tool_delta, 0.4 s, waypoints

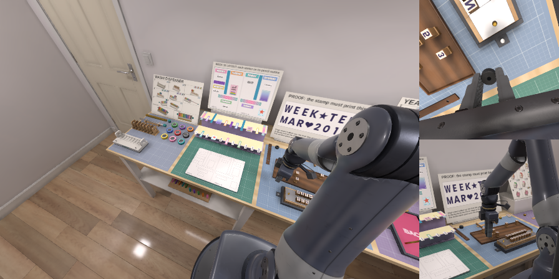R 334 612 334, 0 100 1, -57 0 -82, 23. Base. Camera 686, 0 72 69, 100 0 0

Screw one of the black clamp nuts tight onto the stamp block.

R551534502500501432477 B500500500
